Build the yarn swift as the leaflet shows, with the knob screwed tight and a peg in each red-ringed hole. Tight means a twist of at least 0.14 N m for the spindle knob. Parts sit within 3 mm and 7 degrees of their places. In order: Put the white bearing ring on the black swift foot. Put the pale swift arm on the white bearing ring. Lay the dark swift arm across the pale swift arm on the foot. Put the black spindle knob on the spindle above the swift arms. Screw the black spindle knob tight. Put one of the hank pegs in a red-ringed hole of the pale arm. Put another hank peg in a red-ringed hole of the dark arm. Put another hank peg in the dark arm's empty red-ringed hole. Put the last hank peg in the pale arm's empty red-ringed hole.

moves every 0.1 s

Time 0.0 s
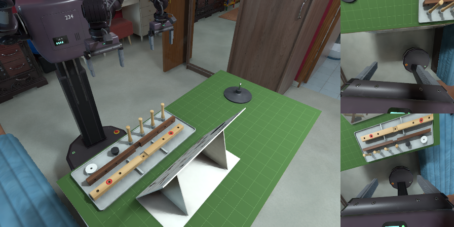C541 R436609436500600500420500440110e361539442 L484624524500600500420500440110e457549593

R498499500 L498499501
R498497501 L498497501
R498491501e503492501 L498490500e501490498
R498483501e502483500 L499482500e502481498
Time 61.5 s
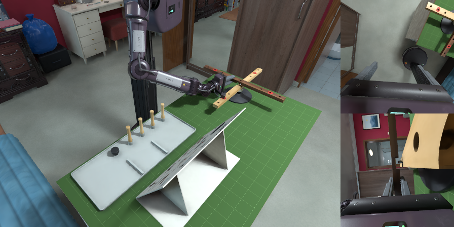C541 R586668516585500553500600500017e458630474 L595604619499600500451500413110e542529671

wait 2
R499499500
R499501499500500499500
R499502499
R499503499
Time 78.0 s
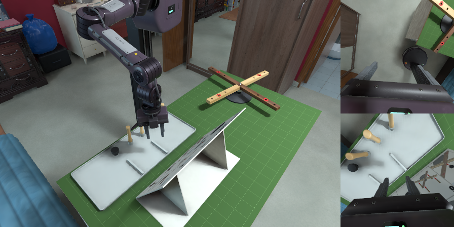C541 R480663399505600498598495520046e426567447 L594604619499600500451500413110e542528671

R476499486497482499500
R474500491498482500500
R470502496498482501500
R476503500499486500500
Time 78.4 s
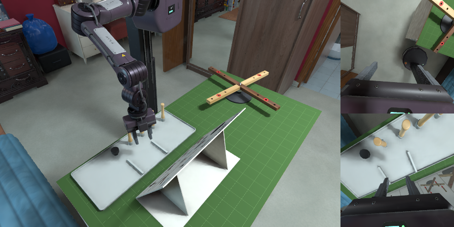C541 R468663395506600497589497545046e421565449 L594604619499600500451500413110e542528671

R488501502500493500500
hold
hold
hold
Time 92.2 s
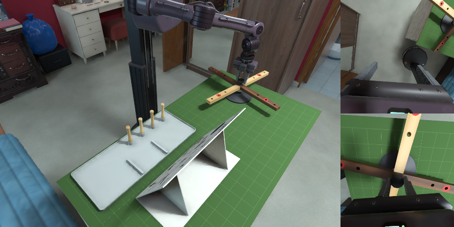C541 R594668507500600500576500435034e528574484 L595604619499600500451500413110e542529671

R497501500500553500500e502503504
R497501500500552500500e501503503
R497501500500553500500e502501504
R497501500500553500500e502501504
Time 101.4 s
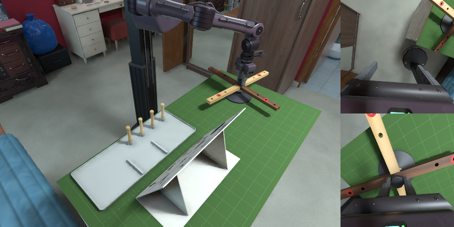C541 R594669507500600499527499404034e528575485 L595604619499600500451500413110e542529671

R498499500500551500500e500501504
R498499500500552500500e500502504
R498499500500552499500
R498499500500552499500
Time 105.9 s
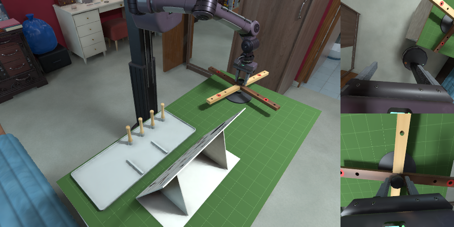C541 R594669507500600500421500561042e530564488 L595604619499600500451500413110e542529672

R498499499500449500500e502501503
R498500499500449500500
R498499500500449500500
R498498500500449500500
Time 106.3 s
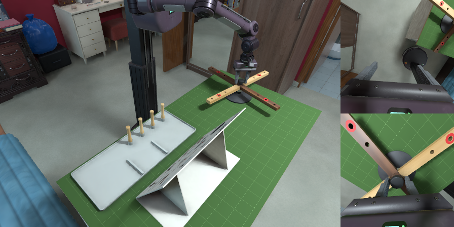C541 R594669507500600500401500487042e530561489 L595604619499600500451500413110e542529672

R498499500500461500500
R498499500500482500500
R498499499
hold
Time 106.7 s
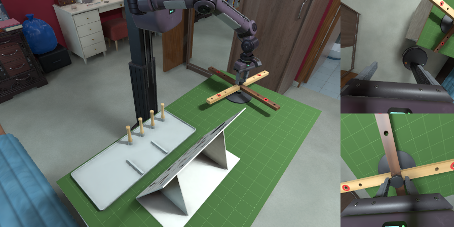C541 R594669507500600499412500452042e531558491 L595604619499600500451500413110e542529671

R498500499501500500500
hold
hold
R499499500500500500460
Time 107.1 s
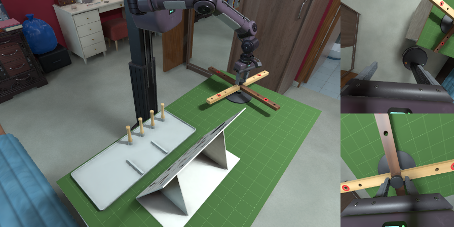C541 R594670507500600500412500452042e530559491 L595604619499600500451500413110e542529671

R499499500500500500460
R498499500500500500460
hold
hold
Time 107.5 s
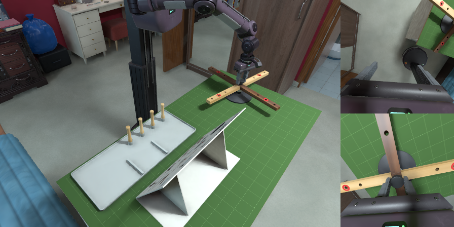C541 R594670507499600500412500452034e531559491 L595604619499600500451500413110e542529672

R498499499500500499465
hold
hold
hold
R498499499500501500500
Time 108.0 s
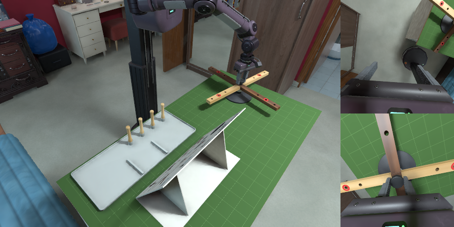C541 R594670507500600500412500452034e530559491 L595604619499600500451500413110e542529672

R498499499500513500500
R498499499500534499500
R498499499500549500500
R498499499500554500500
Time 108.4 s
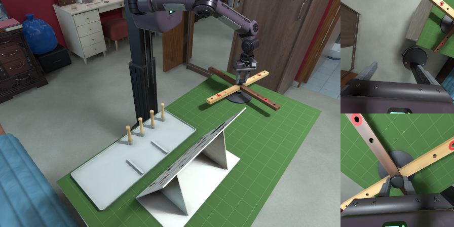C541 R594670507500600500400500495034e530562489 L595604619499600500451500413110e542529672

R498499499500555499500
R497499499500554500500
R497499499500554500500
R497499499500555500500
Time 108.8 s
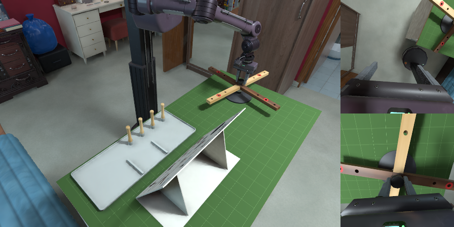C541 R594670507500600500429500571034e529568486 L595604619499600500451500413110e542529672

R497499499499554500500
R497499499499554500500
R497499499500554500500
R496499500499554500500e499507503
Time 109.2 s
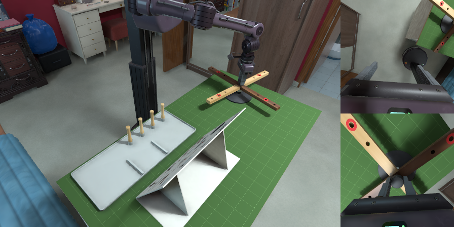C541 R595670507500600500505500600034e528574484 L595604619499600500451500413110e542529672

R496499500499554500500e503502505
R496499500500554500500e503501504
R496499500500554500500e503502505
R497499500500554501500e503500508
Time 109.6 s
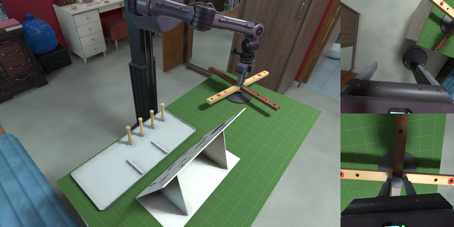C541 R594670506500600500571500571034e528575484 L595604619499600500451500413110e542529672

R497499501500554501500e503501508
R497499501500554500500e503503505
R497499501500554500500e503502505
R497499501500554500500e504500506
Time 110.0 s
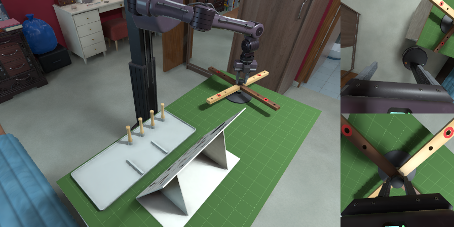C541 R594670506500600500599500485034e528575484 L595604619499600500451500413110e542529672

R497499501500553500500e502501505
R498499501500554500500e503502506
R498499500500554500500e502501505
R498499500500554500500e502502505
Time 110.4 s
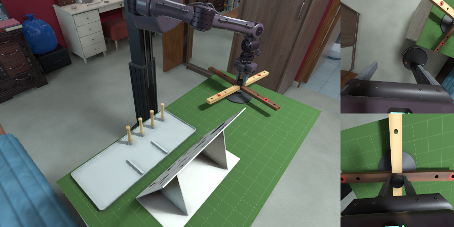C541 R594670506500600500556500417034e528575485 L595604619499600500451500413110e542529671

R498499500500554500500e500502504
R498499500500554500500e500501504
R498499500500554500500e502500505
R498499500500554499500
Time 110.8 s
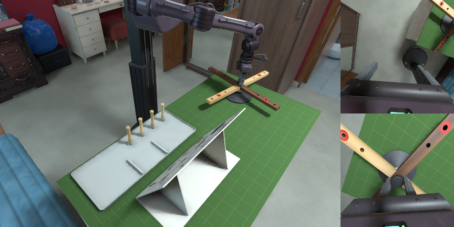C541 R594670507500600500476500403034e528575485 L595604619499600500451500413110e542529672

R498499500500554499500e501507502
R498499499500555500500
R498499499500542500500
R498499499500520500500
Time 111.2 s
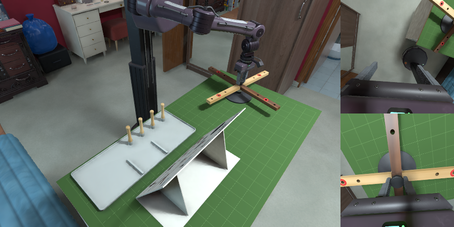C541 R594670507500600500416500446034e527579485 L595604619499600500451500413110e542529672

hold
hold
R498499499500500500515
R498499499500500500508
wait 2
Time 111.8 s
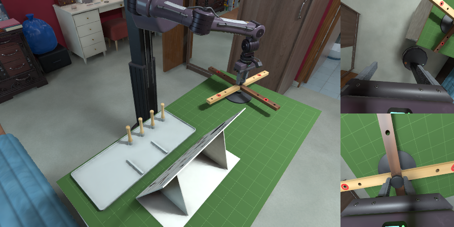C541 R594670507500600500414500450034e527579485 L595604619499600500451500413110e542529672

hold
hold
hold
hold
R498499500500496499500
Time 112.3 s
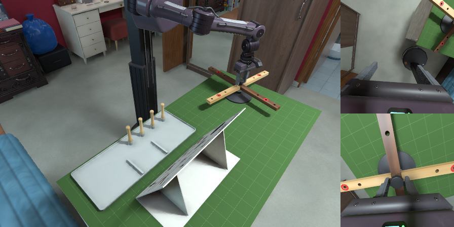C541 R594670506499600500413499450042e527579485 L595604619499600500451500413110e542529672

R498499500500478499500
R498499500500459500500
R498499500500450500500
R498499500500449500500
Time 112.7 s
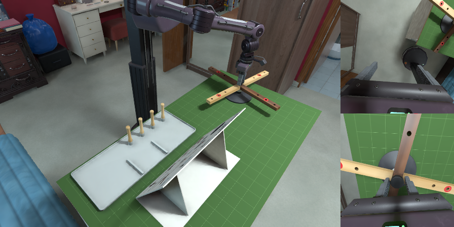C541 R594670507500600500451500413042e528576484 L595604619499600500451500413110e542529672

R498499499500449500500
R498499500500449500500
R498499500500450500500e505488507
R498499499500450500500
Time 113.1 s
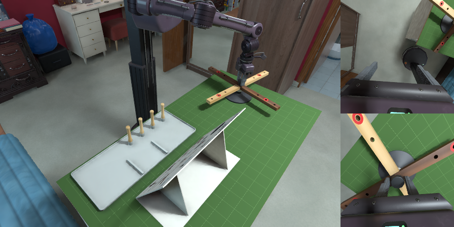C541 R594670507500600500517500402042e529572485 L595604619499600500451500413110e542529672

R498499499500449500500
R498499500500449500500
R498499500500450500500
R498499500500449500500
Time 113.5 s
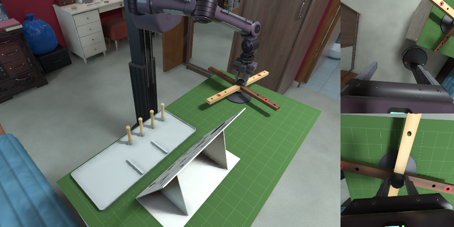C541 R594670507500600500582500442042e529567487 L595604619499600500451500413110e542529672

R498499499500449500500
R498499499500449500500e502498505
R498499500500449499500e501502501
R498500499500449500500e502504502
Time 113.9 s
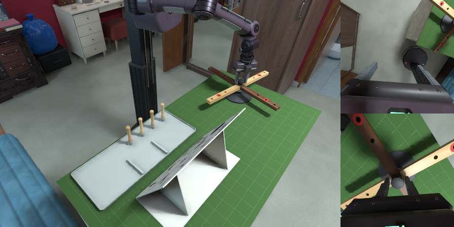C541 R594670507500600500596500527042e530564488 L595604619499600500451500413110e543529672

R499500499500449500500e502503504
R498499500500450500500e502504501
R499497500500450500500e502501503
R497500500500449500500e500502504
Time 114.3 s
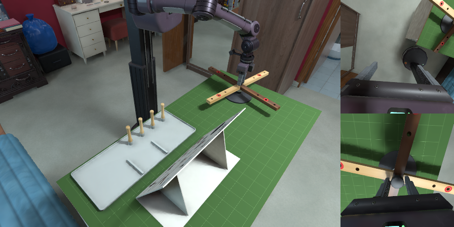C541 R594670507500600500558501581042e530565488 L595604619499600500451500413110e542529671

R498499500500449500500e502501503
R498499500501449500500e501501503
R498500500501449500500e502501502
R499499499500449500500e502503503
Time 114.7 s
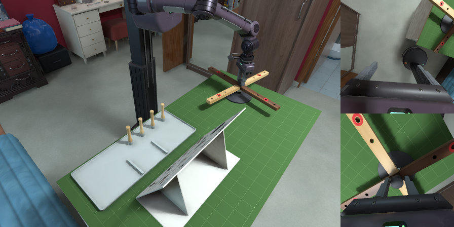C541 R594670507500600500474500596042e530564488 L595604619499600500451500413110e542529672

R498499500500449500500e502503503
R498499500500449500500e502502503
R498500499500449500500e502503503
R498500499500449500500e502504502
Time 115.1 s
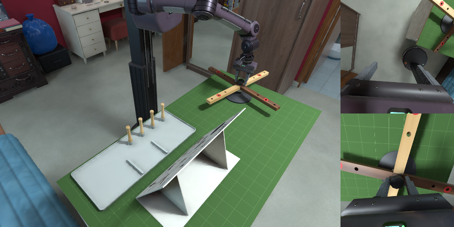C541 R594670507500600500413500549042e530565488 L595604619499600500451500413110e542529672

R498498500500450500500
R498499500500450500500
R499499500500449500500
R498499499500453500500
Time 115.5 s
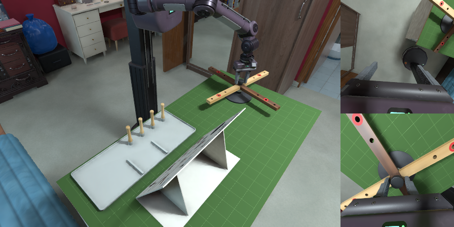C541 R594670507500600499404500474042e530561490 L595604619499600500451500413110e542529672

R498499499500471500500
R498499499500490500500
hold
hold
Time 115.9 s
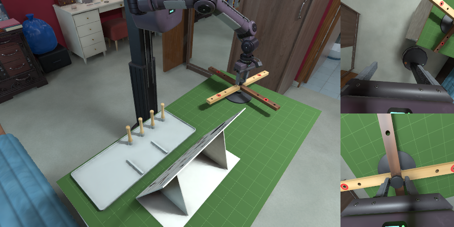C541 R594670507500600499414500449042e531558491 L595604619499600500451500413110e543529672

R498499500501501500460
R498499500501500500460
R498499499500500500460
hold
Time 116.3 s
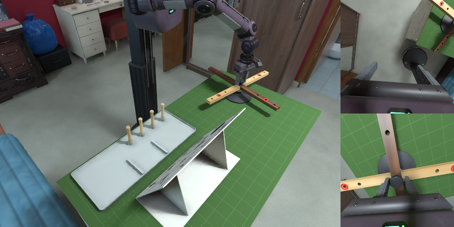C541 R594670507500600500414500449038e531558491 L595604619499600500451500413110e542529672

hold
R498499499500500500465
hold
hold
R498499499500504500500
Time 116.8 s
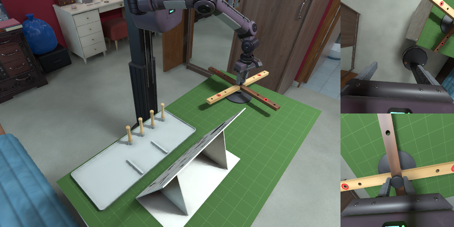C541 R594670507500600500413500450034e531559491 L595604619499600500451500413110e542529672

R498499499500522500500
R498499499500541500500
R498499499500550500500
R498499499500552500500
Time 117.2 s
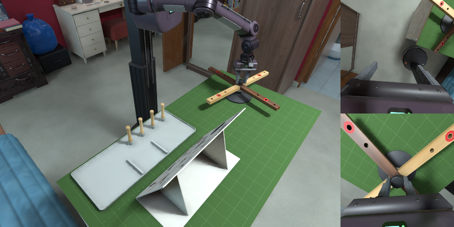C541 R594670507500600500400500510034e530562489 L595604619499600500451500413110e542529672

R498499499500551500500
R497500499500551500500
R497500499500552500500
R497500499500551500500
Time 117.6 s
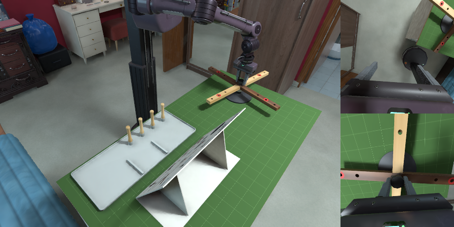C541 R594670507500600500437500578034e529569486 L595604619499600500451500413110e542529672

R497500500500551500500
R497500500500551500500
R497500500500551500500
R497500500500551500500
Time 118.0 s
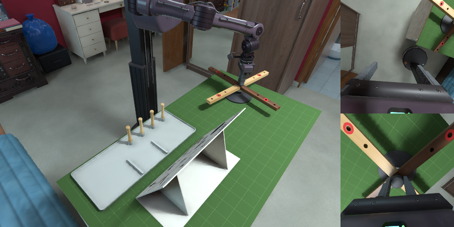C541 R594670507500600500511500599034e528574485 L595604619499600500451500413110e542529672

R497500500500551500500e501504504
R497500500500551500500e503499505
R497500500500551500500e503500505
R497500500500551500500
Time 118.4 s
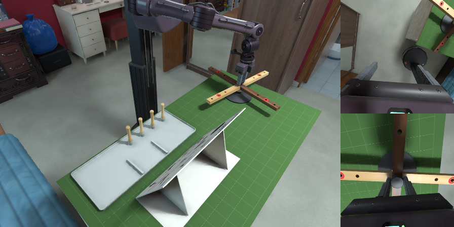C541 R594670506500600500578500562034e528575484 L595604619499600500451500413110e542529672

R497500500500551500500e502502505
R497500500500551500500e504499506
R497500500500550500500e503500505
R497500500500551500500e503501505
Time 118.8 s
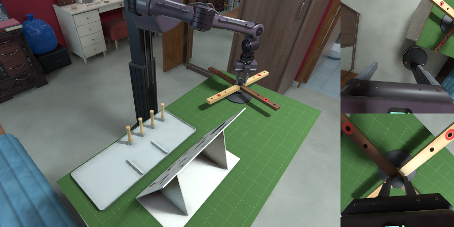C541 R594670506500600500599500488034e528575484 L595604619499600500451500413110e542529672

R497500500500552500500e503501505
R498500500500551500500e501502505
R498500500500551500500e501502505
R498500500500551500500e501501505
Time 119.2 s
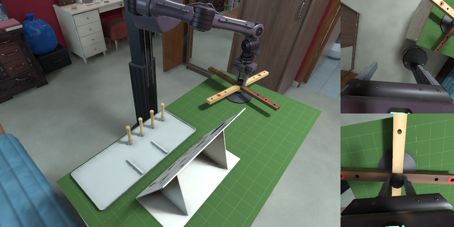C541 R594670506500600500569500428034e528575485 L595604619499600500451500413110e542529672

R498500500500551500500e502502505
R498500500500551500500e502502505
R498500500500551500500e500501504
R498500500500551500500
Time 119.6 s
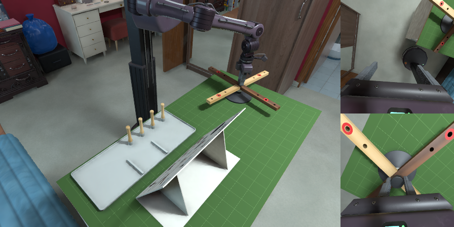C541 R594670507500600500498500400034e528575485 L595604619499600500451500413110e543529672

R498500500500552500500e499507503
R498500500500552500500
R498500500500551500500
R498500499500547500500
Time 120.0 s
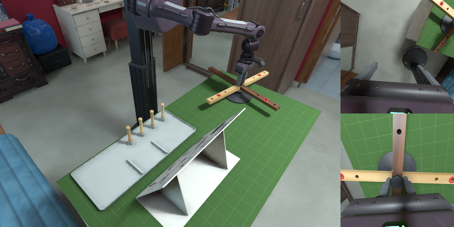C541 R594670507500600500421500438034e527579485 L595604619499600500451500413110e543529672

R498500499500529500500
R498500499500510500500
hold
hold
R498500499500500500514
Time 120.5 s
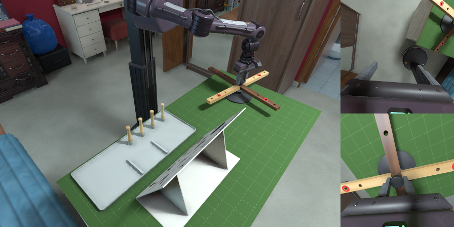C541 R594670507500600500412500453034e527581485 L595604619499600500451500413110e543529672

R498500499500500500508
hold
hold
hold
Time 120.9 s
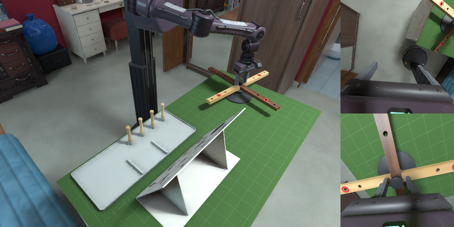C541 R594670506500600500412500453047e527581485 L595604619499600500451500413110e543529672

hold
R498498501500488499500
R498498500500468499500
R498499499500454500500
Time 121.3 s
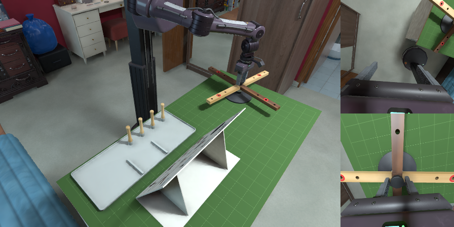C541 R594670507500600500431500427042e527580484 L595604619499600500451500413110e542529672

R498500500500449500500e505487506
R498499500500449500500
R498498499499449500500e504486506
R498499500500449500500
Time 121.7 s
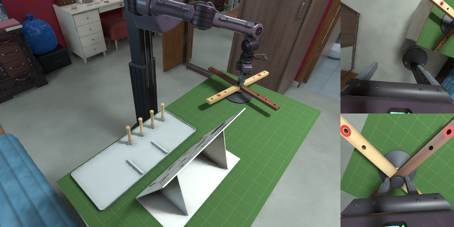C541 R594670507500600500494500400042e528574485 L595604619499600500451500413110e543529672

R498499499500449500500
R498499499500450500500
R498499500500450500500
R498499500500449500500
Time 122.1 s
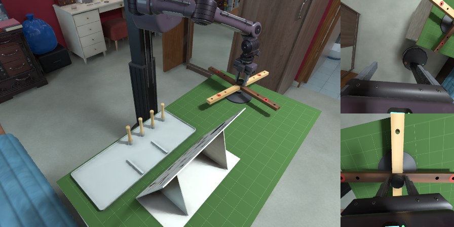C541 R594670507500600500573500432042e529569486 L595604619499600500451500413110e542529672

R498499500500449500500
R498499499500449500500
R498499499500449500500
R498499500500450500500e502500504
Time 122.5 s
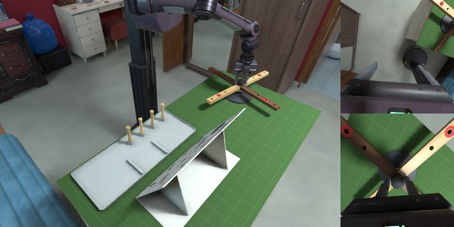C541 R594670507499600500600501494042e530564488 L595604619499600500451500413110e542529672

R498499500500450499500e500503500
R498500499500449500500e501504502
R498499499500449500500e501502503
R498499500500449500500e501502503
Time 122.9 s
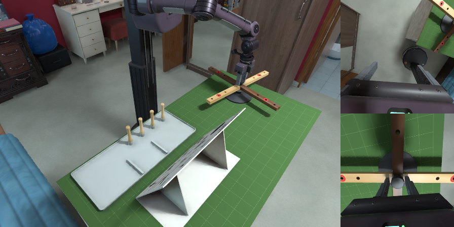C541 R594670506500600499568500573042e530565488 L595604619499600500451500413110e542529671

R499499500500449500500e502502504
R498500500500449500500e501503503
R498499500500449500500e502500503
R498499500500449500500e501502503
